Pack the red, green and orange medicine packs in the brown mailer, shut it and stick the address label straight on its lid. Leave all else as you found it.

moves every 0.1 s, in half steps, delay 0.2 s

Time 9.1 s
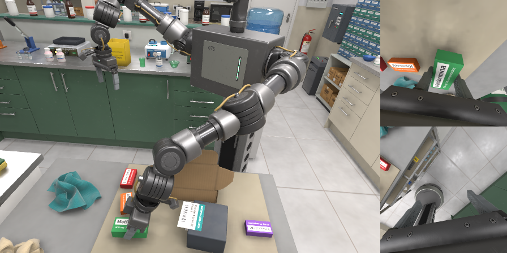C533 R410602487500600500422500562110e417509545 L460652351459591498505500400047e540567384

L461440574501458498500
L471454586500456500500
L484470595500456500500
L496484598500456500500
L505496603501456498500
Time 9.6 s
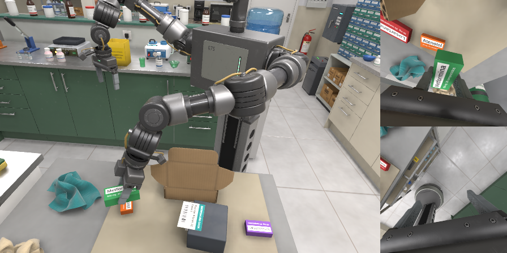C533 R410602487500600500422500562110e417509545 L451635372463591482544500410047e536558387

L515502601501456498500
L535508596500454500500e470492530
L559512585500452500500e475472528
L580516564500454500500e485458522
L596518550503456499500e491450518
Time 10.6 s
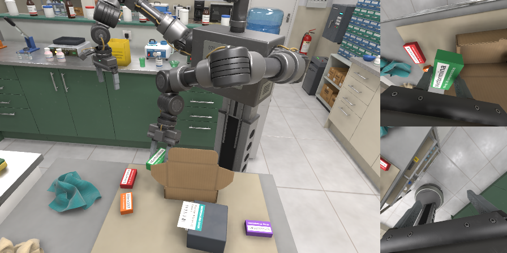C533 R410602487500600500422500562110e417509545 L484641405487591461596501470047e528542398

L566508457501466498500e530494470
L536504469
L513502487501494498500
hold
hold
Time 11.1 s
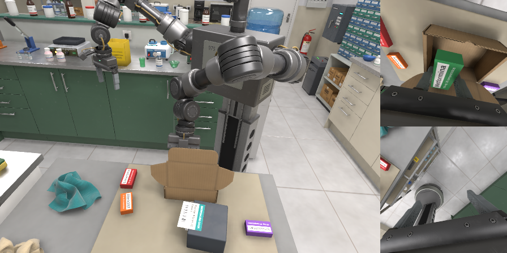C533 R410602487500600500422500562110e417509545 L498642397497591459600500494047e533540394

hold
L500500500
L500516500
L500544500
L499566502
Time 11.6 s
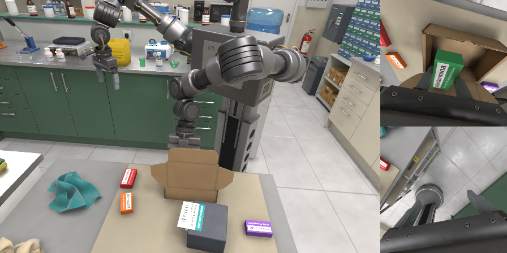C533 R410602487500600500422500562110e417509545 L498643397497591459600500494047e532541394

L499574502500498500500
L500568500
L503552499
L502532501
hold
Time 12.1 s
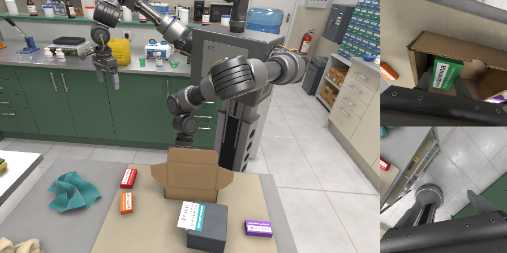C533 R410602487500600500422500562110e417509545 L498659397498591460600500495047e529555394

hold
hold
hold
L500500500500500500510
hold
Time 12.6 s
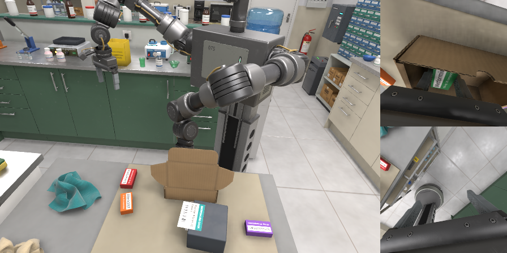C533 R410602487500600500422500562110e417509545 L498662398498591460600500495047e529557394

hold
hold
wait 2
L500496500
L500474500e501472503
L502450501
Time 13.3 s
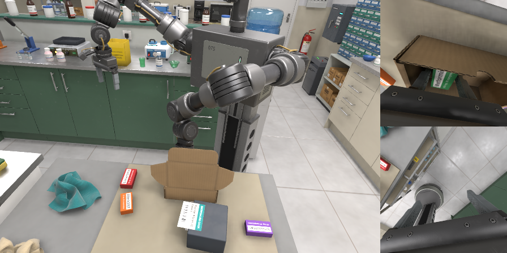C533 R410602487500600500422500562110e417509545 L498662398498591460600500495057e529557394

L502430501
L506428505
L522444527
L539468548e491458522
L542486554e478462536
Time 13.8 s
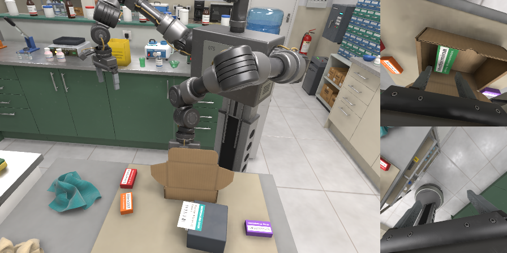C533 R410602487500600500422500562110e417509545 L500647400498591460600500495057e531544394

L537496547e478476531
L523500529e488492516
Le497496505
hold
hold
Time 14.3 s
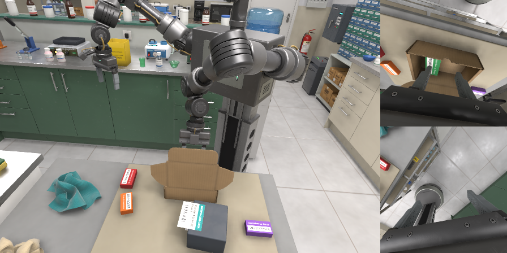C533 R410602488500600500422500562110e417509545 L507645409498591459600500495057e527538400

hold
R499492502e498492499 L499492502e501494498
R500480500e498478499 L500480500e501482498
R501464498e500464500 L500466500e501466498
R503452499e502456501 L503454499e503454499
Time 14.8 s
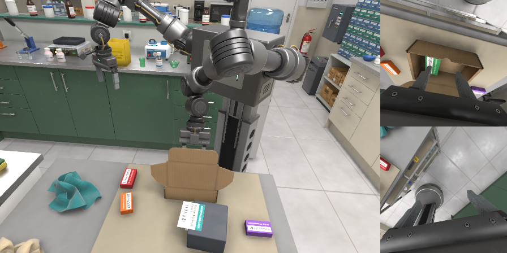C533 R410600487500600500422500562110e417507545 L507643409498591460600500495057e528536400

R502446501e504452502 L502446501e504446500
R502450501e502454501 L500450500e502452501
R499454502e502456501 L500454500e500454500
R500458500e500456500 L500456500e500456500
R500460500e500458500 L500458500e500458500
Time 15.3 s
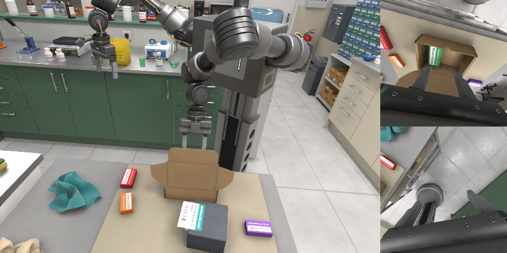C533 R410587487500600500422500562110e418495546 L507630409498591460600500495057e528524400

R500462500e498460499 L500462500e500462500
R500458500e500458500 L500460500e500460500
R500458500e500458500 L500460500e500460500
R500458500e500458500 L500458500e500458500
R500464500e496462498 L500464500e498462499
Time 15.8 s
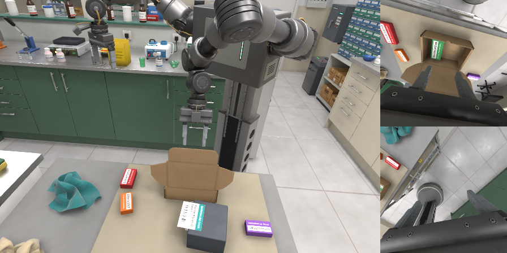C533 R410575487500600500422500562110e418484546 L507618409498591460600500495057e528513400

R500474500e495468497 L500474500e496472500
hold
R502498501
hold
hold
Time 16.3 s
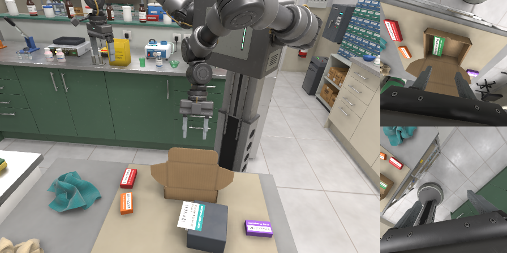C533 R410571487500600500422500562110e417478545 L507614409498591460600500495057e527507400

hold
B500500501
B500500511
B500500528
R501500494 L504500497 B500500546
R504498491 B500500555
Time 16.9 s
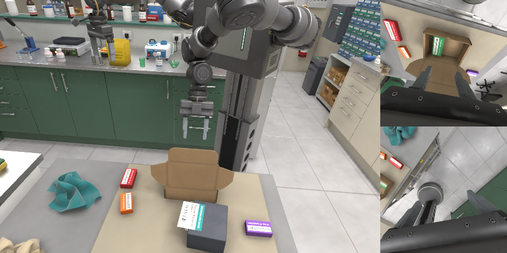C533 R411571485500600500421500561110e416478541 L509614409499591459600500497057e531507399

B500500554
B500500542
B500500524
R496500509
R493502510 L492496507
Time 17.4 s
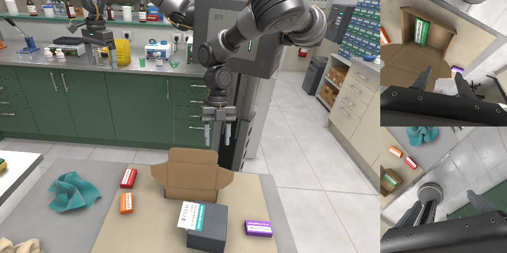C533 R419571458500600500411500546110e414477517 L530614401506592460599500515057e551507396

hold
hold
hold
hold
hold
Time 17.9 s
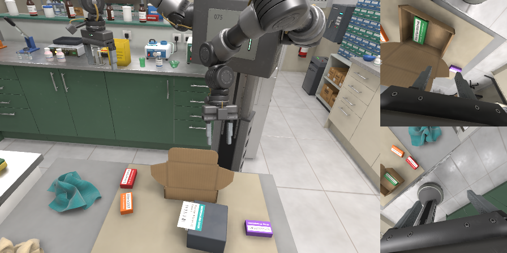C533 R418571460500600500411500546110e414478518 L528614402506591460599500514057e550507396

hold
hold
hold
R497498501498500499500
R490494502496502498500
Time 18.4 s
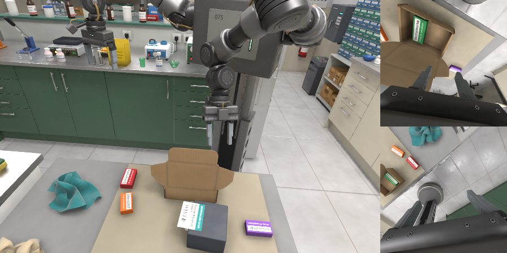C533 R418571460500600500411500546110e414478518 L528614402506591460599500514057e550507396

R481492506494504499500
R473492514492506498500e495502538
R465490516488506496500e494504548
R460488518487506496500e490512560
R456490521484508496500e489518568
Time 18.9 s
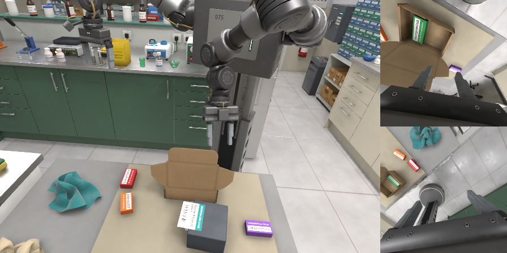C533 R414570461501600495413504549110e412479526 L529614402506591460599500514057e550507396

R454492524480508495500e487526576
R454496526479508494500e487534581
R452502525477508493500e486544582
R452508525473506491500e487556581
R456516521471504490500e487568581
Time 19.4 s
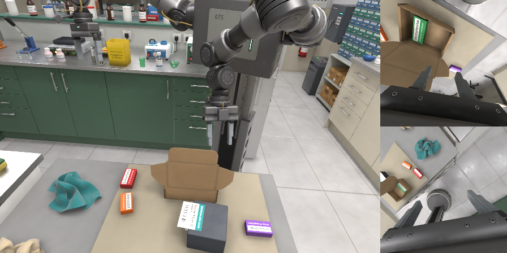C533 R402568467506597477417517553110e409487545 L529614402506591460599500514057e550507396

R463524515470504489500e488580574
R471532506468502489500e487592567
R480540495468498489500e487602554
R491548478468494489500
R502552461465492489500
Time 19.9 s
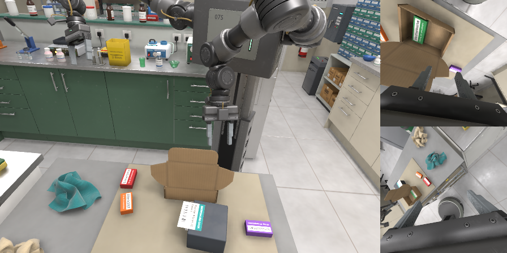C533 R392573471514586451421539547110e406509564 L529614402506591460599500514057e550507396

R514552440465488489500e483626503
R530550421464484491500e486628479
R542548405463480493500e489624459
R559534380462476495500e487614431
R575526370466474497500e490602412
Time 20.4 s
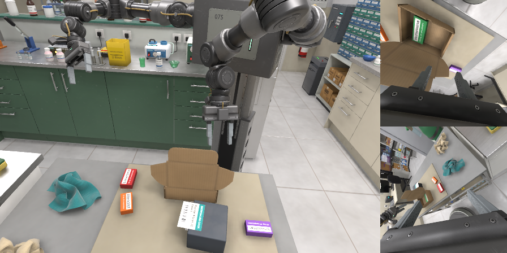C533 R396588454530563428422559519110e402541562 L529614402506591460599500514057e550507396

R583514367470474501500e493580401
R594510368476474504500e496564386
R601504372484474505500e499544377
R600502384492478507500e502526374
R596504396502480510500e506504376
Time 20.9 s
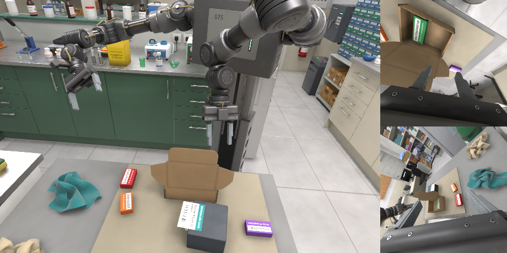C533 R416593423547545424421560487110e400561534 L529614402506591460599500514057e550507396

R591506411511482514500e509486377
R583504423515484519500e513472379
R573502433518486522500e517460388
R561500443518488527500e521450394
R548496452516492530500e523442404
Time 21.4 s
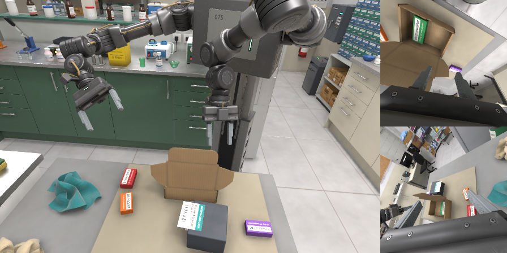C533 R442594396553558438417550476110e403557501 L529614402506591460599500514057e550507396

R536492460515492532500e526438415
R526488466513494533500e528436420
R517484470510496534500e529436432
R511480474508496533500e530436444
R504478478507498530500e530440448
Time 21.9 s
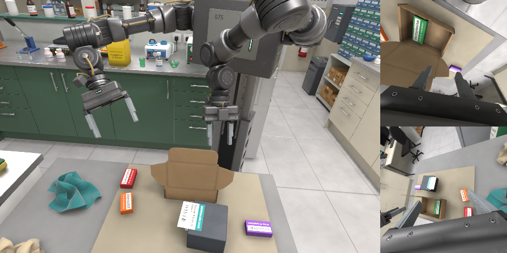C533 R450592386539577449408531475110e410541479 L529614402506591460599500514057e550507396

R500478482506500528500e526450457
R496478485504500524500e528456465
R495480488503500521500e521460475
R493482492503500517500
R496486494501500512500
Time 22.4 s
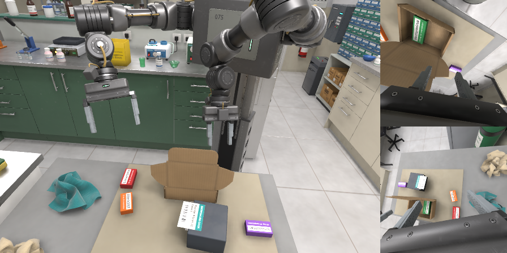C533 R451587381519587454403508475110e417528469 L529614402506591460599500514057e550507396

R497492496501500507500
R499496497500500504500
hold
hold
R501532503500500500460 L529506487
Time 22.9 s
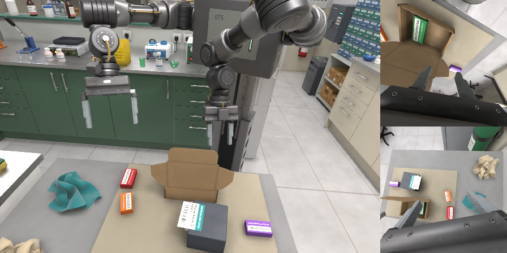C533 R450584379511588455403500475110e419525467 L529614402506591460599500514057e550507396

R501566503 L560514474
R501594498 L584520461
R502604496e499558502 L596522454
R503612499 L604524453
R502610501 L600524456e591518456
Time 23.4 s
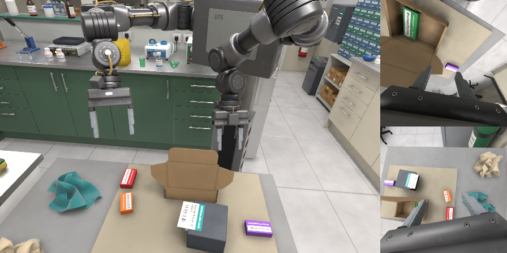C533 R450599380511588455403500475071e418536467 L542617396506591460599500514057e563510387

R501612503 L587520463
R498610504 L568514471e585520468
R499610502 L539508484e554518482
R499610502 Le521510493
R500594500
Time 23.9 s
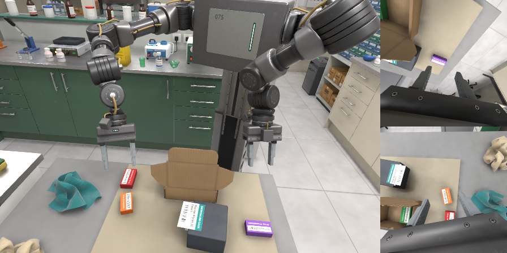C533 R450628380512588455403500475070e421553467 L564622386506592460599500514057e584515378

R499576502
R499542502
hold
R500498500
hold
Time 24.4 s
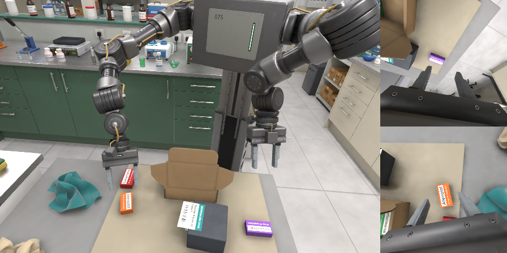C533 R450648380512588455403500475070e425563467 L564622385506591460599500514057e584515378

R500504500
R501522494501500498500
R504544488
R506554487
R504554487
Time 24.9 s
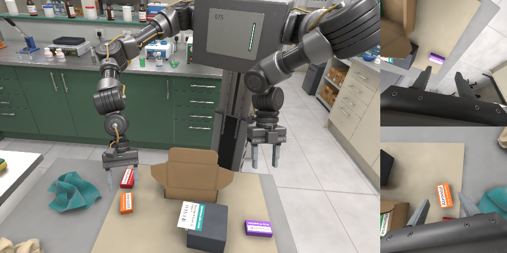C533 R450651379512588455403501475070e428566465 L564622385506591460599500514057e584515378

R504546488
R502536492
R502522496
hold
hold
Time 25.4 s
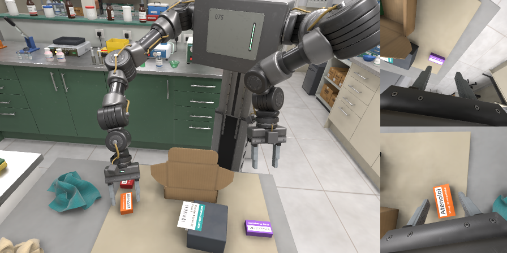C533 R451663376512589455403501475070e436572462 L564622385506591460599500514057e584515378

hold
R499498502500500500467
hold
hold
R500500500
hold
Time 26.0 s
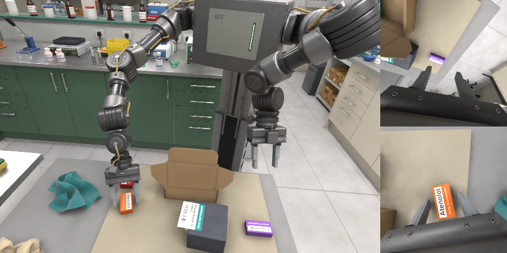C533 R451663376512588455403501475043e436572462 L564622385506591460599500514057e584515378

hold
hold
R500500500500500500497
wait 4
R499476506e479480507
R498450517e457468519
R502434537500504500500e439464537
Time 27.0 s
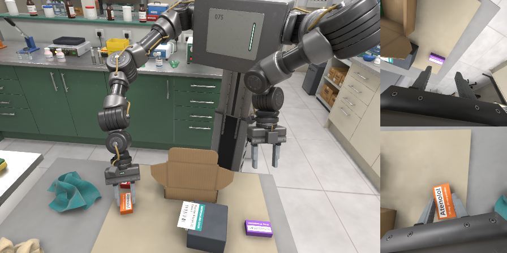C533 R451661377512588455403501475039e434571462 L564622385506591460599500514057e584515378

R508436560500506500500e433468550
R521440575498508499500e438474554
R539448579500510500500e451482549
R563458567500512500500e477492524
R584468551500512500500e502500496
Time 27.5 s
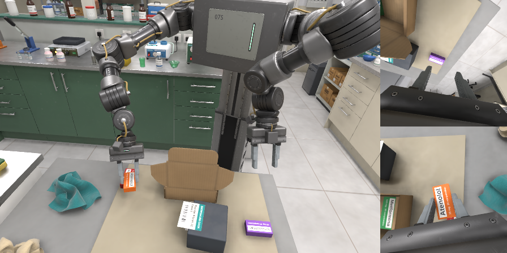C533 R456644394508588454402500482039e419563474 L564622386506591460599500514057e585515378

R599476535501512498500e525504472
R604482525501512498500
R607484519502512501500
R607486517502510501500
R606488510500510500500
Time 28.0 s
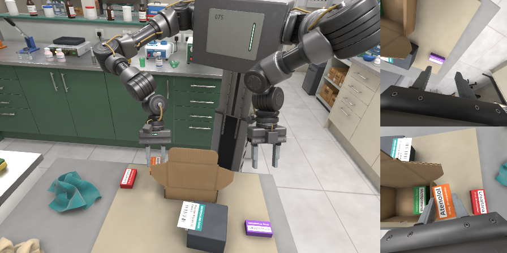C533 R480639401504588453400500492039e426565467 L564622385506591460599500514057e584515378

R607496504500512500500e587508432
R605506491500512500500e600508433
R599516480500512500500e603512444
R583522472502510501500
R562522473500508500500
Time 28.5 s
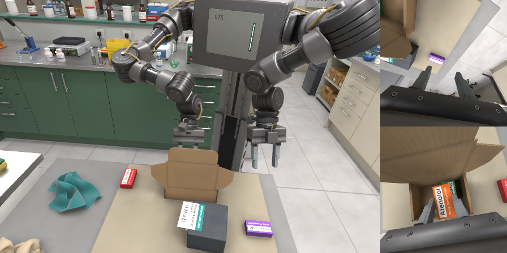C533 R507639400499588453400500502039e449568451 L564622385506591460599500514057e584515378

R533514483
hold
hold
hold
R500530500
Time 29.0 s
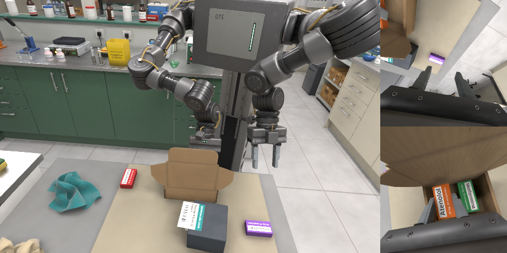C533 R515642396497588453400500506039e459570447 L564622385506591460599500514057e584515378

R500560500
R499574502
R497570501e505528513
R497560501
R499542502
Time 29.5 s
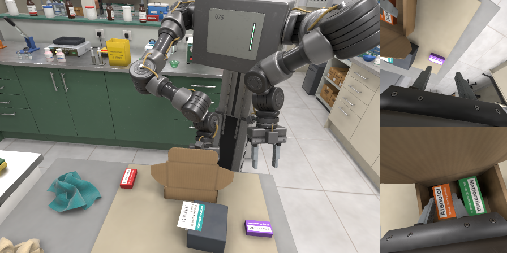C533 R515656396497588453400500506039e460577451 L564622385506591460599500514057e584515378

R501522503
hold
R500502500
hold
hold
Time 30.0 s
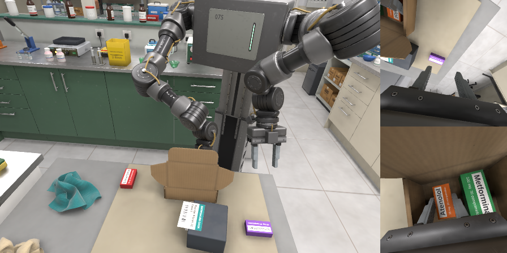C533 R515662396497588453400500506039e460579452 L564622385506591460599500514057e584515378

R500498500502500501510
hold
R500500500500500500500
hold
hold
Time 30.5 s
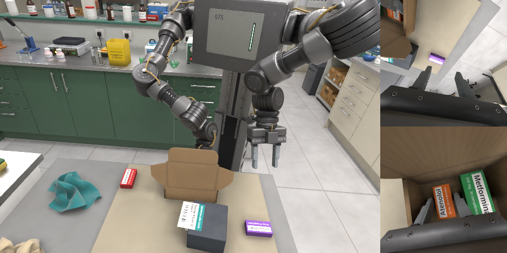C533 R515662396497588453400500506049e461579451 L564622385506591460599500514057e584515378

hold
R500494500
R500468500
R499438502
R490420502e483462485
R474422503e473454487
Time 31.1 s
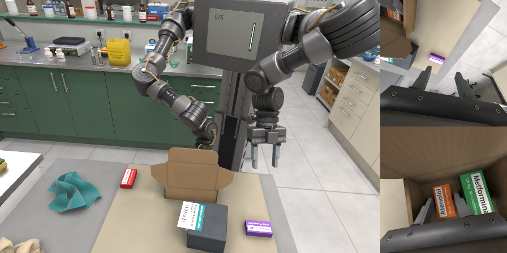C533 R515658396497588453400500506049e459577451 L564622385506591460599500514057e584515378

R439446506
R405474511502498501500
R386490515
R381494515500498500500e398482557
R385496517e405482562
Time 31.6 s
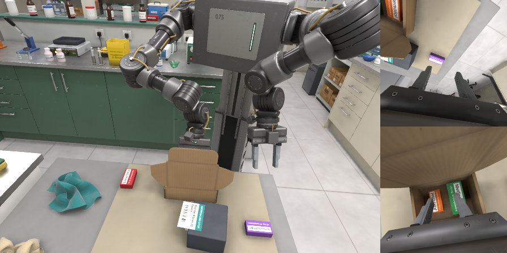C533 R501644398497588453400500505049e443569455 L565622385506591460599500514057e585515378

R386500518500498500500e411482567
R390504519e420486572
R387508522500498500500e426488577
R388514523e432488578
R390516524500498500500
